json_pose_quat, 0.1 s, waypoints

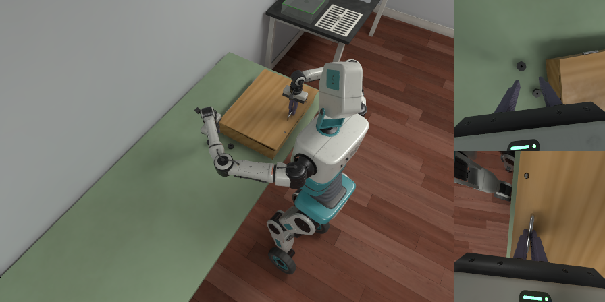R 379 -244 130, -4 -1 -100, 98 17 -4, 10. L 600 171 107, 8 -24 -97, 16 -95 25, 52. Base. Camera -254 994 1621, 39 -43 -81, -73 -68 0
{"right": {"position": [0.379, -0.244, 0.130], "rotation": [0.014, -0.643, -0.766, 0.016], "gripper": 0.010}, "left": {"position": [0.600, 0.171, 0.107], "rotation": [0.124, 0.988, 0.084, 0.032], "gripper": 0.052}, "base": [0.000, 0.000, 0.000]}

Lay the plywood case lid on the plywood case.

{"right": {"position": [0.378, -0.244, 0.127], "rotation": [0.012, -0.640, -0.768, 0.012], "gripper": 0.001}, "left": {"position": [0.616, 0.176, 0.098], "rotation": [0.061, 0.994, 0.088, 0.025], "gripper": 0.055}}
